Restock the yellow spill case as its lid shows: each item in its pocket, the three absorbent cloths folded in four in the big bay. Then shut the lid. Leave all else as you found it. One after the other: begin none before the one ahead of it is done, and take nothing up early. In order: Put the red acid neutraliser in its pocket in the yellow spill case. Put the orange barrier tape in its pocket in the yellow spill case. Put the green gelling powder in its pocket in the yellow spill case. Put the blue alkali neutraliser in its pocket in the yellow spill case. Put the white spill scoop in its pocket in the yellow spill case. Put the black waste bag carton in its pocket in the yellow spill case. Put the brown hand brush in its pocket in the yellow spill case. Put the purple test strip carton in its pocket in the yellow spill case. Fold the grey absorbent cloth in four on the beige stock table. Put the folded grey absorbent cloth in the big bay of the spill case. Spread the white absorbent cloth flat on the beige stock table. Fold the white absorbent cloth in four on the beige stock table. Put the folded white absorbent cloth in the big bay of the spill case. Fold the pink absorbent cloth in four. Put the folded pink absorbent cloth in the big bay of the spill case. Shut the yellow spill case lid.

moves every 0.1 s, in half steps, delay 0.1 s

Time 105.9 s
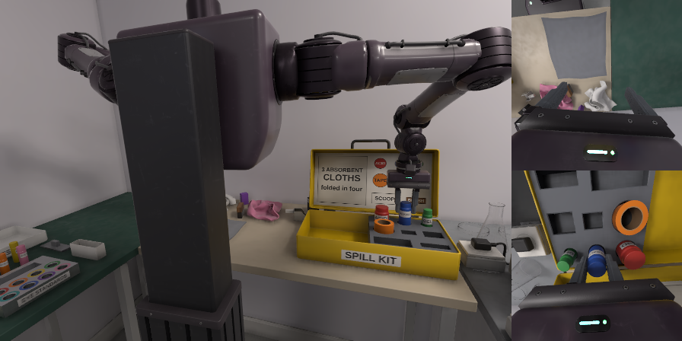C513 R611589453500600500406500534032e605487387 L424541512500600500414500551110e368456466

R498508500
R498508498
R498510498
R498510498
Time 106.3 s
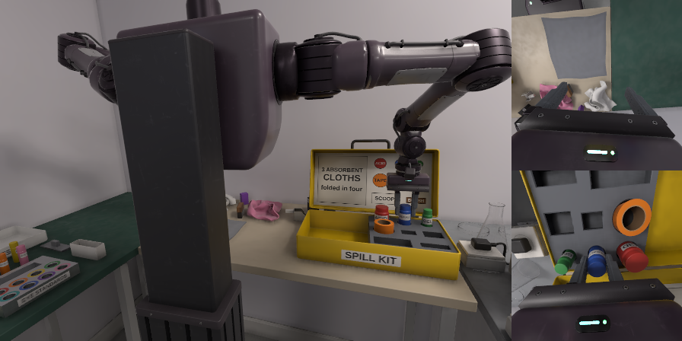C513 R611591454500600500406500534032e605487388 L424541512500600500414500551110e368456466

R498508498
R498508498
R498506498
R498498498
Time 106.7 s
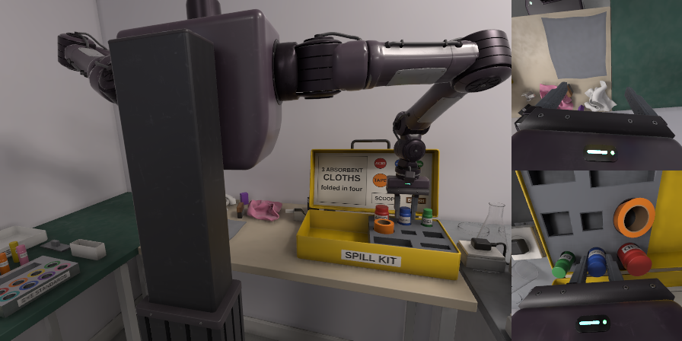C513 R611593454500600500406500534032e605487389 L424541512500600500414500551110e368456466

hold
hold
hold
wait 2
R498498498500500500513
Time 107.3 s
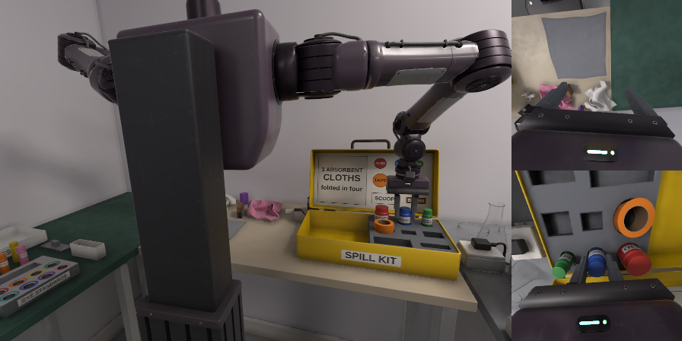C513 R611593454500600500406500534032e605487389 L424541512500600500414500551110e368456466

hold
hold
hold
hold
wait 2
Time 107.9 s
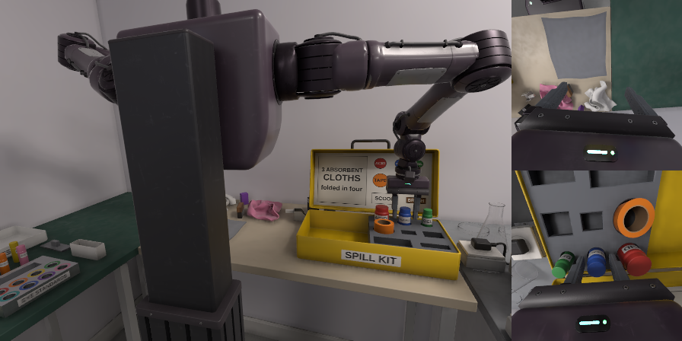C513 R611593453500600500406500534045e605487389 L424541512500600500414500551110e368456466

hold
R500472498
R496446498
R482432498500496500500
R464430497498490500500
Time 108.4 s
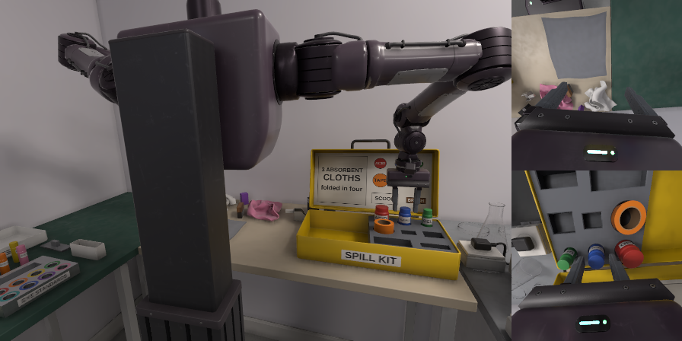C513 R611586453500600500406500534045e605487386 L424541512500600500414500551110e368456466

R438452499494478498500
R416478499492470498500
R406490499492466498500
R404492497492466498500
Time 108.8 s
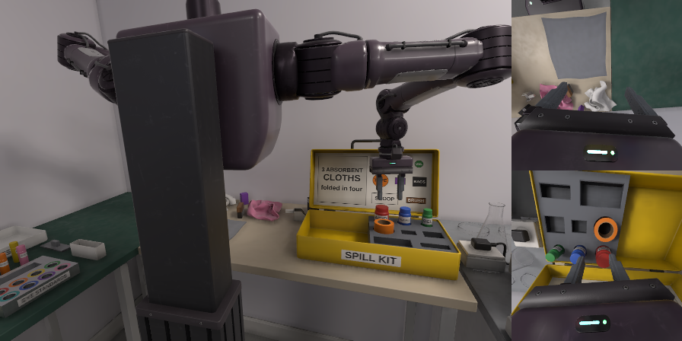C513 R596577453502600496401502516045e605486386 L424541512500600500414500551110e369456466

R404494497492468498500e501488554
R404494501494466500500e497484568
R408494513494466500500e493484582
R410498523492466500500e484476604
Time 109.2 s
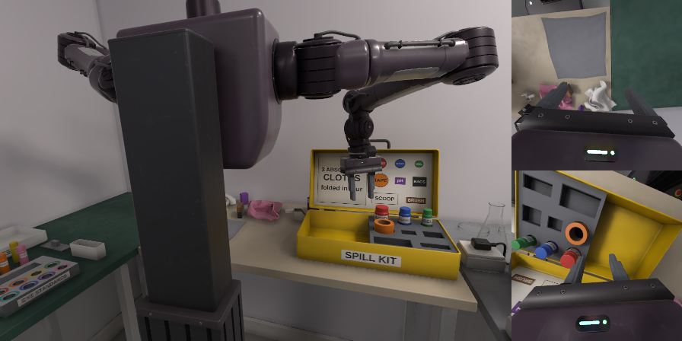C513 R575576454505600492401504490045e605484397 L424541512500600500414500551110e369455466

R413500533492466498500e470464620
R415500539494466498500e456462623
R417500541492468498500e444462619
R417500541492468500500e434472611
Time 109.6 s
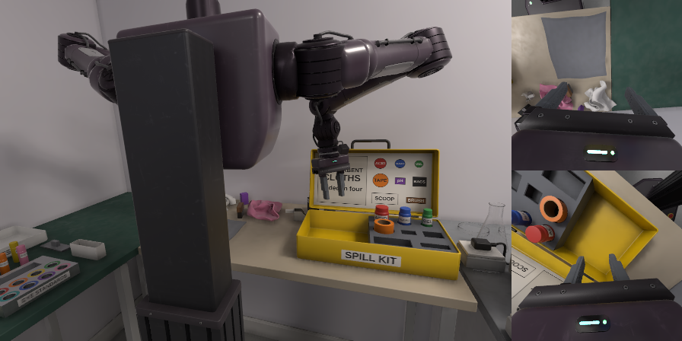C513 R555576462509599488407504464045e599477422 L424541512500600500414500551110e369455466

R417500541494466500500e429484597
R417500541494466500500e417478591
R417500541494466498500e407478585
R421500543494466498500
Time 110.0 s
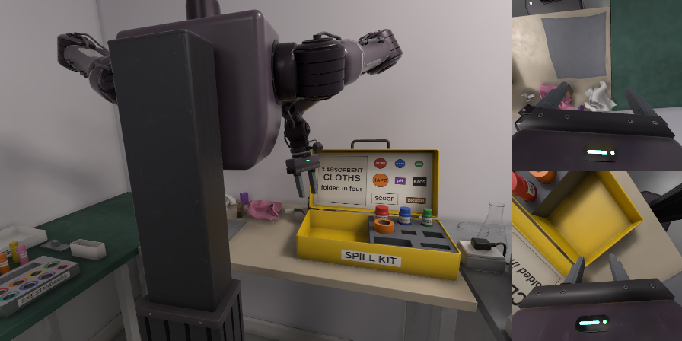C513 R537576472514598485419502441045e582471445 L424541512500600500414500551110e368456466

R431504547494466498500
R447506551494468496500
R473510552494468494500
R499514556494468490500
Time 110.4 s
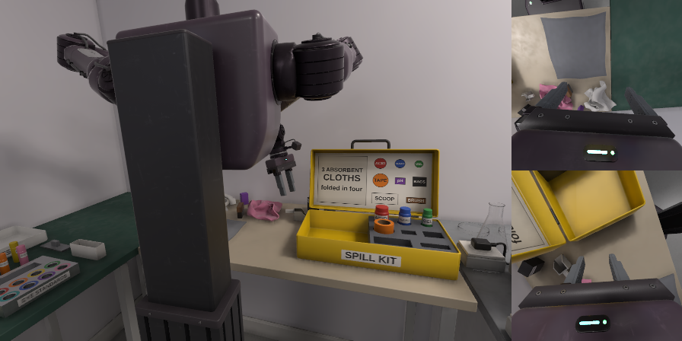C513 R522578483521596484437500422045e562471459 L424541512500600500414500551110e368456466

R515516560494470486500
R519516562496470486500e426510523
R519516564496468488500e426514519
R521516564494468488500e426526517
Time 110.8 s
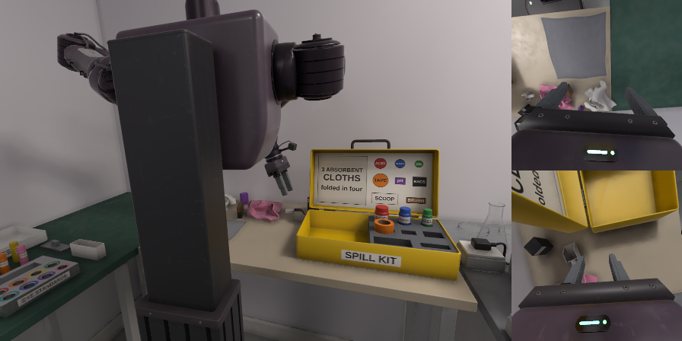C513 R525581497534593486458501409045e547473465 L424541512500600500414500551110e368455466

R521520562496468486500e432536513
R521526556496470486500e440546509
R525540542498482492500e458554507
R526552530500492496500e476562502
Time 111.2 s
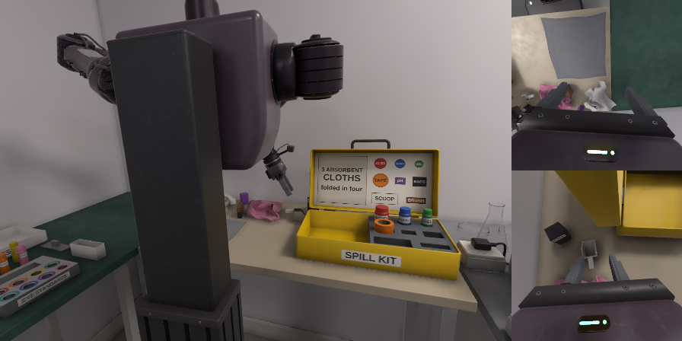C513 R529587511545589490480499402045e532480467 L424541512500600500414500551110e368456466

R526550518e488564500 Le504498504
R520540508e494554496
R514520500e496532498
R504510494
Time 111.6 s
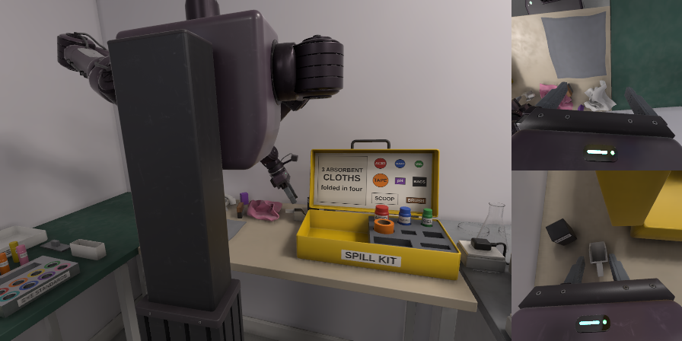C513 R534597515546588491481499402045e529492467 L424541512500600500414500551110e369455466

hold
hold
hold
hold
R506498494
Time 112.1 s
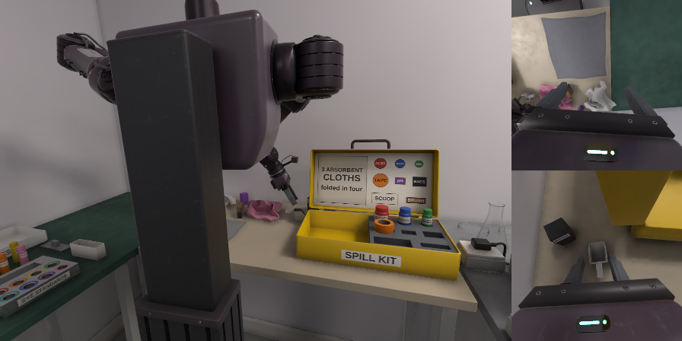C513 R533598515546588491482500402045e530494467 L424541512500600500414500551110e368455466

hold
hold
R502498496500500500520
R502502496500498500500
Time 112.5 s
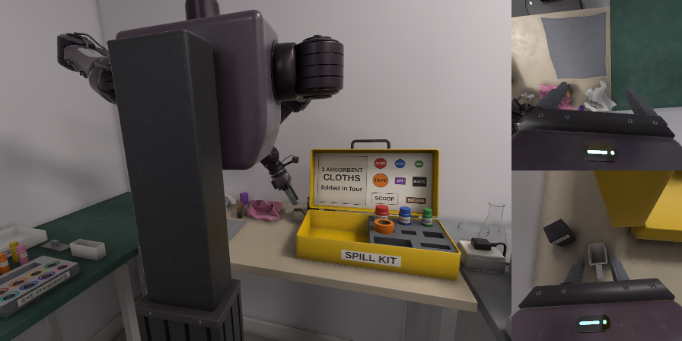C513 R534598515546588491481500402045e530493467 L424541512500600500414500551110e368455466

R502506494
R502510494500496502500e504516498
R502514496502496502500e506520498
R502514496502496500500
